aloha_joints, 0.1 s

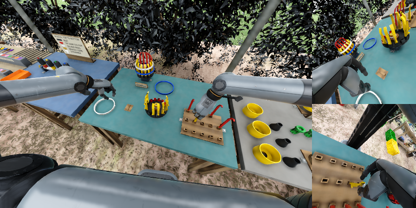R joints 82 79 -93 121 113 -61 -98, 467 -205 119, 33 -5 -94, -75 59 -29, 11, tips 16 27 123, 25 65 125, 6 44 75, -13 40 67. L joints 36 103 -54 124 91 -30 1, 512 331 154, -1 0 -100, -84 55 0, 10, tips 17 -27 124, 25 -65 125, 6 -44 75, -13 -40 66. Torso joints 681. Base. Camera 125 8 620, 60 7 -79, 11 -99 0
[0.633, 1.798, -0.945, 2.165, 1.594, -0.527, 0.015, 0.11, 0.017, -0.027, 0.124, 0.025, -0.065, 0.125, 0.006, -0.044, 0.075, -0.013, -0.040, 0.066, 1.425, 1.381, -1.618, 2.108, 1.970, -1.064, -1.717, 0.11, 0.016, 0.027, 0.123, 0.025, 0.065, 0.125, 0.006, 0.044, 0.075, -0.013, 0.040, 0.067, 0.681, 0.000, 0.000, 0.000]

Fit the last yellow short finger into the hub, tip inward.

[0.633, 1.798, -0.945, 2.164, 1.594, -0.527, 0.015, 0.11, 0.017, -0.027, 0.124, 0.025, -0.065, 0.125, 0.006, -0.044, 0.074, -0.013, -0.040, 0.066, 1.417, 1.372, -1.620, 2.100, 1.960, -1.055, -1.718, 0.11, 0.017, 0.027, 0.123, 0.025, 0.065, 0.125, 0.006, 0.044, 0.074, -0.013, 0.040, 0.067, 0.681, 0.000, 0.000, -0.001]
